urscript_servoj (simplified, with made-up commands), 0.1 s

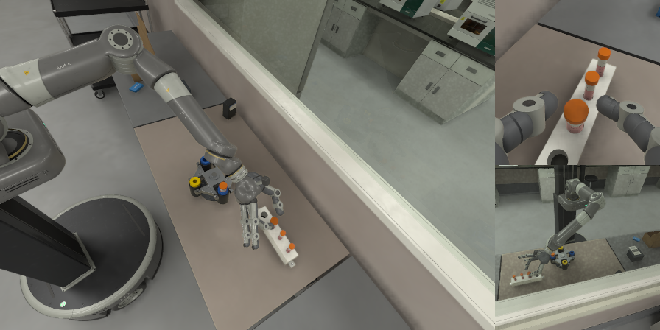R joints -2 78 -61 93 -59 -6 -132, 556 -591 108, 14 -83 -55, -99 -17 0, 39, tips 0 -32 176, 30 124 157, 0 30 178, -30 119 162. Torso joints 676. Camera 226 -703 788, 48 38 -79, 72 -69 11
servoj([-0.0367, 1.3613, -1.0611, 1.6194, -1.0245, -0.1079, -2.3103])
rq_move(190)
set_thumb([0.000, -0.032, 0.176])
set_index([0.030, 0.124, 0.157])
set_middle([0.000, 0.030, 0.178])
set_ring([-0.030, 0.119, 0.162])
set_torso([0.676])

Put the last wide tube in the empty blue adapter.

servoj([-0.0432, 1.4058, -1.0752, 1.6090, -0.9899, -0.1252, -2.2948])
rq_move(206)
set_thumb([0.000, -0.028, 0.176])
set_index([0.030, 0.125, 0.157])
set_middle([0.000, 0.025, 0.178])
set_ring([-0.030, 0.125, 0.157])
